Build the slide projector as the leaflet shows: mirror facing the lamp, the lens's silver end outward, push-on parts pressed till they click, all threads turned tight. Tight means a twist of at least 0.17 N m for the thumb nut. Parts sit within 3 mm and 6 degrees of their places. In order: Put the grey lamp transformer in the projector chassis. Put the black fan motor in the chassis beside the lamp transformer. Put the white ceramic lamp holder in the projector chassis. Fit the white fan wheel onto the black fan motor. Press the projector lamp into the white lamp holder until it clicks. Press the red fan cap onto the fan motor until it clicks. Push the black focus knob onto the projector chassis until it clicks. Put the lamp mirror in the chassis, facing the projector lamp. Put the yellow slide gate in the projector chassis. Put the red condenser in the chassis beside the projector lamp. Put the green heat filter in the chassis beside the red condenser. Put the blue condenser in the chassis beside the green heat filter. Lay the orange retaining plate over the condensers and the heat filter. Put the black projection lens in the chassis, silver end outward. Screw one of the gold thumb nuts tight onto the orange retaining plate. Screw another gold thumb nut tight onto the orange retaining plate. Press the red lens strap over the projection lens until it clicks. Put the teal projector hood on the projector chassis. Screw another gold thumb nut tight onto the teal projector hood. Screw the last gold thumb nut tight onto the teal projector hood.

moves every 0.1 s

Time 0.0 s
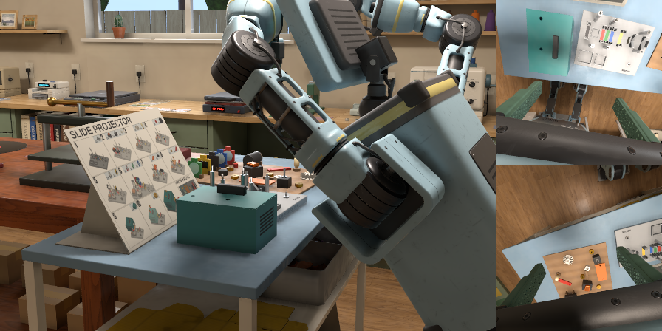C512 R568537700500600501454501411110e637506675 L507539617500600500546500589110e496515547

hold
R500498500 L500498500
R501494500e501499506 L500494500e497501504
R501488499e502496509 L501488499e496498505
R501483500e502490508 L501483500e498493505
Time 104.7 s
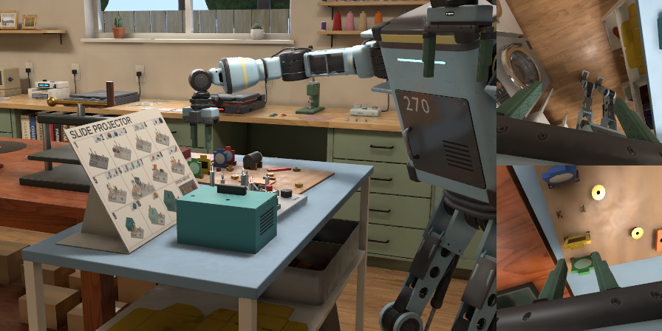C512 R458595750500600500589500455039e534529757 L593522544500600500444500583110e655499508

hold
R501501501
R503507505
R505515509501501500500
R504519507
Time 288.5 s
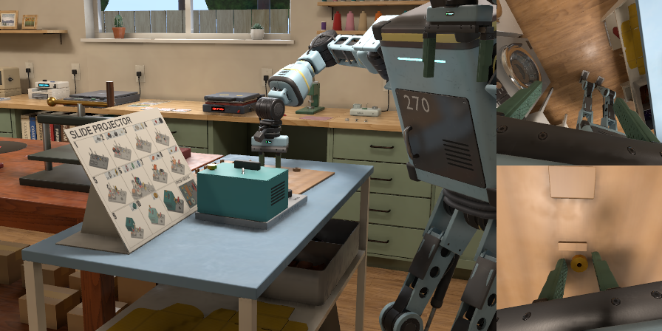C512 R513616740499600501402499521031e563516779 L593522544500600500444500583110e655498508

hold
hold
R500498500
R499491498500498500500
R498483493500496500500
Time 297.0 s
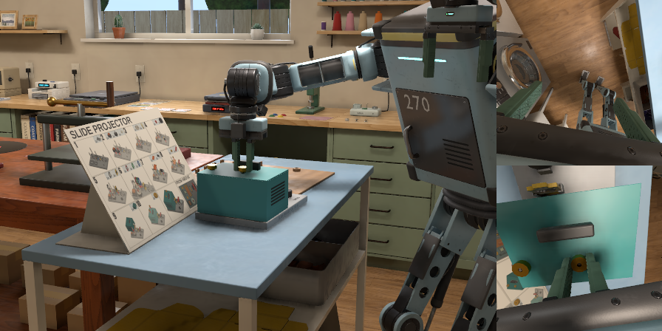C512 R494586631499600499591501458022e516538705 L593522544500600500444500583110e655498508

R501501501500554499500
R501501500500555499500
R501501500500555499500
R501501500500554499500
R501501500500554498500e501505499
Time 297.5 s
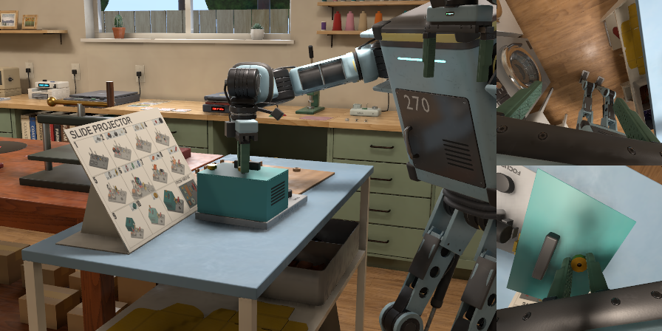C512 R494586631499600500513500401022e517541704 L593522544500600500444500583110e655498508

R501501500500554499500
R501501500500554499500
R501501500500555499500
R500501500500555499500
R500501500500554499500e502506499
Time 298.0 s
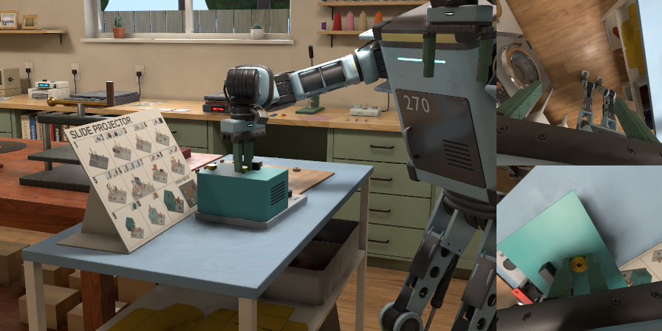C512 R494586631499600500423499436022e517545703 L593522544500600500444500583110e655498508

R500501500500554499500
R500501500500554499500
R500501500500551499500
R500501500500532499500
R500501500500512500500
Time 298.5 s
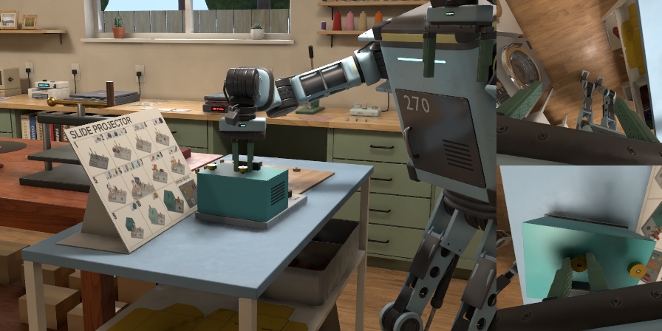C512 R494586631499600500400499507022e519549702 L593522544500600500444500583110e655499508

hold
hold
R500501500500500499510
hold
hold
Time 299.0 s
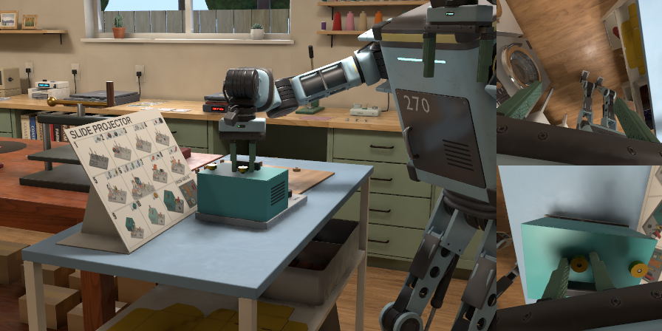C512 R494587631500600500400500509032e519549702 L593522544500600500444500583110e655499508

hold
R500499500499496500500
R500499500499478501500e498493503
R500500500500458501500
R500500500500449500500
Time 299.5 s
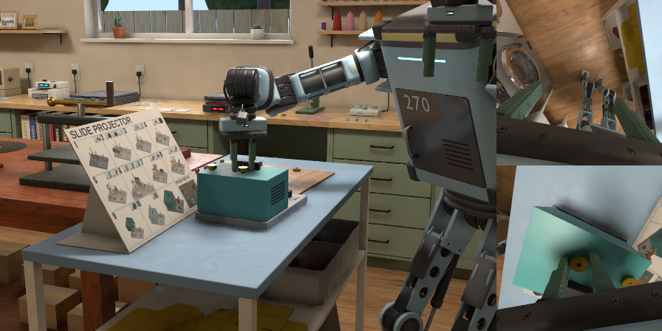C512 R493586631499600499402499478032e518547703 L593522544500600500444500583110e655498508

R501501500500447500500
R500500500500447501500
R500499500500447500500e497490503
R500499500500447500500
R499500500500447500500
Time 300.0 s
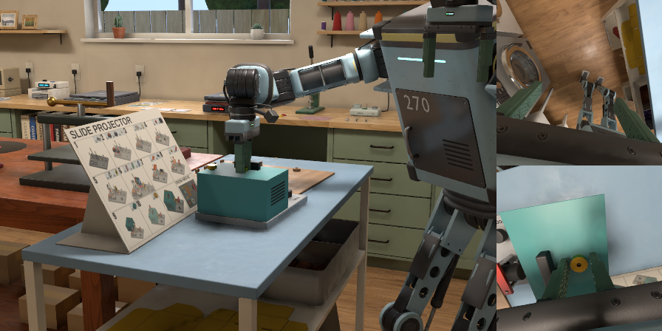C512 R494586631499600500473499404032e517543704 L593522544500600500444500583110e655498508

R500500500500447500500
R500500500500447500500
R500500500499447500500e498492503
R500500500499447500500
R500500500500447501500
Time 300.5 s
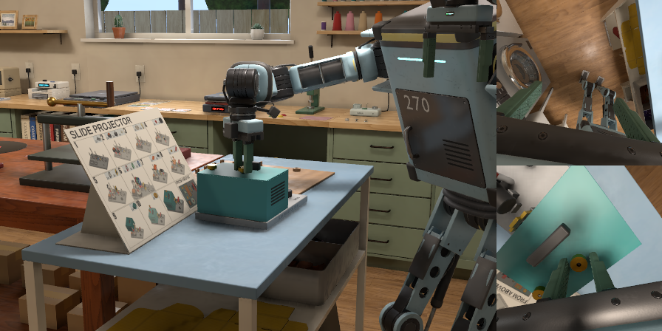C512 R494586631500600499565500424032e516540705 L593522544500600500444500583110e655498508

R500500500500447501500
R500500500500446500500
R500500501500446500500e499492502
R500500501500447500500
R500499500500447501500
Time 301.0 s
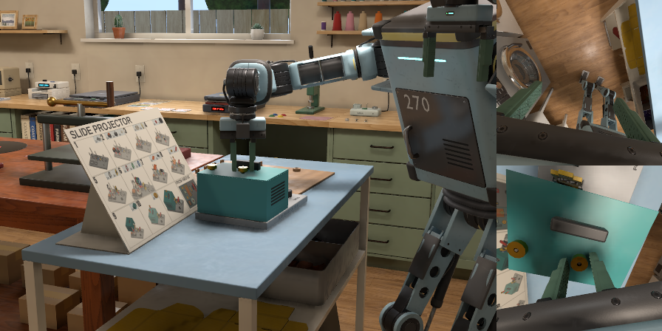C512 R494586631500600500599500512032e516537705 L593522544500600500444500583110e655498508

R501501500500447500500
R500500500500447500500
R499500500499447500500e498494501
R500500500499447501500
R500499500500447501500
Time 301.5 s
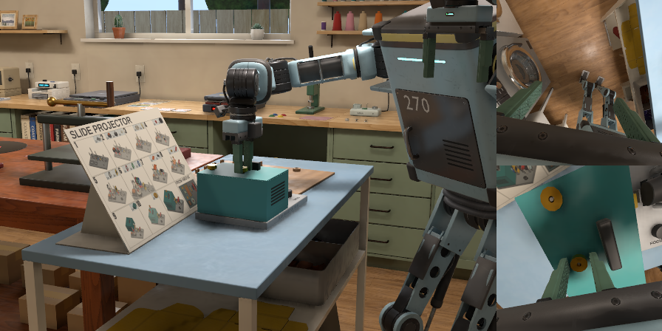C512 R494586631500600499554501584032e515535706 L593523544500600500444500583110e655499508

R500499500500447500500
R500500500500447500500e500494500
R500500500500447501500
R500499500499447501500
R501502500500447500500
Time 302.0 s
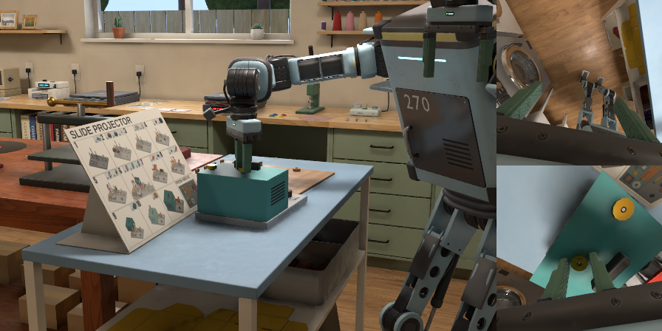C512 R494586631499600499460500592032e515532706 L593522544500600500444500583110e655498508

R500500500500447500500
R500499500500450500500e499495500
R500500500500468500500
hold
hold
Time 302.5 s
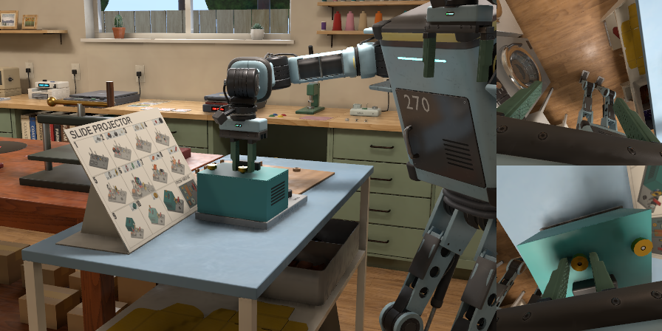C512 R494586631499600500411500546032e515531705 L593522544500600500444500583110e655498508

hold
R500500500500500500468
hold
hold
hold
R500500500500512500500
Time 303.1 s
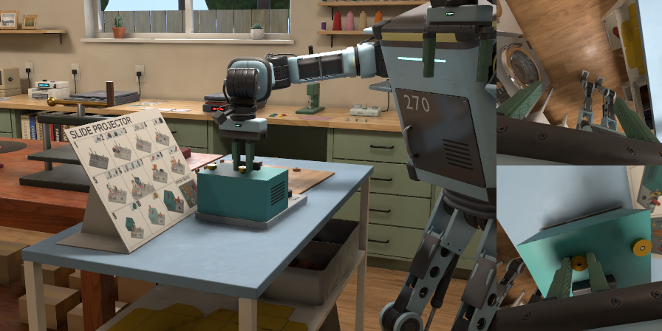C512 R494586631499600500411500546024e515531705 L593522544500600500444500583110e655498508

R500500500500533500500
R500500500500547500500
R500500500500552500500e500501500
R500500500500553499500
R500500500500553499500
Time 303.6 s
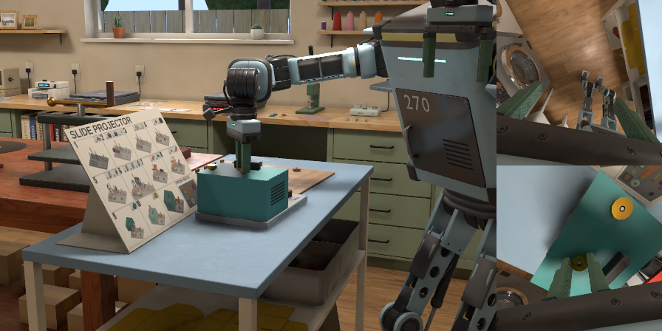C512 R494586631499600500471500596024e515533705 L593522544500600500444500583110e655498508

R500500500500553500500
R500500500500553500500
R500500500500553499500e500502500
R500500500500554499500
R500500500500554499500
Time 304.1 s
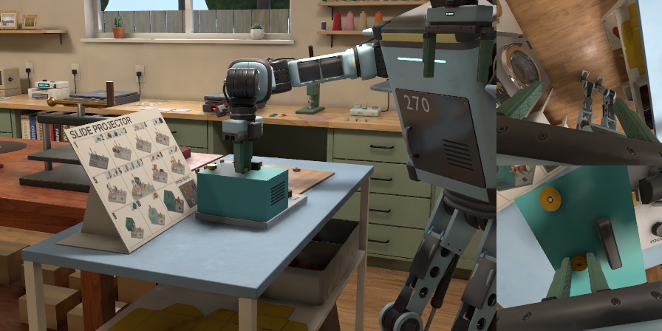C512 R494586631499600499564501577024e515535705 L593522544500600500444500583110e655498508

R500500500500553500500
R500500500500553499500
R500500501500553499500e501502499
R500500501500553499500
R500500501500553499500
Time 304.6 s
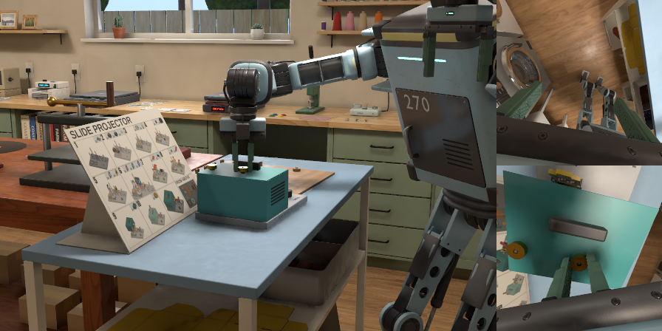C512 R493586631499600499600501490024e516537705 L593522544500600500444500583110e655498508

R501500501501553499500
R501500500500553499500e500504499
R501500500500553499500
R501500500500553499500
R501500500500553499500
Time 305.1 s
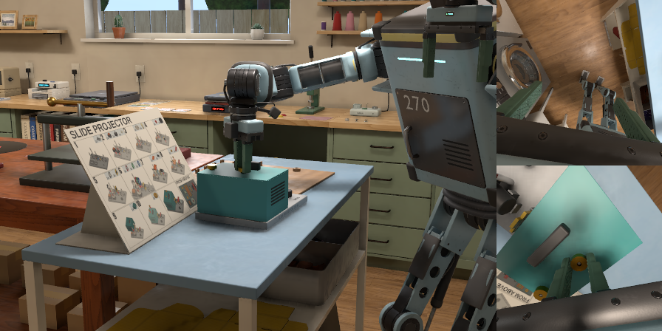C512 R493586631498600500547501412024e516540705 L593522544500600500444500583110e655498508

R501500500499553499500e501505500
R501500500499553499500
R501500500499554499500
R501500500499553499500
R501500500499553499500e502505499
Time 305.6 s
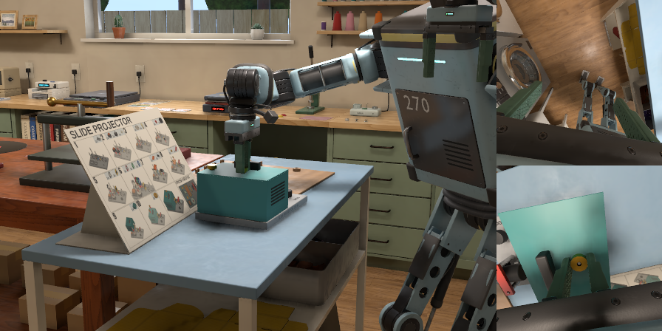C512 R493586631499600500453499412024e517544704 L593522544500600500444500583110e655498508

R501500500499553499500
R501500500500553499500
R501500500500553499500
R500500500500553499500
R500499500500542499500e501504498
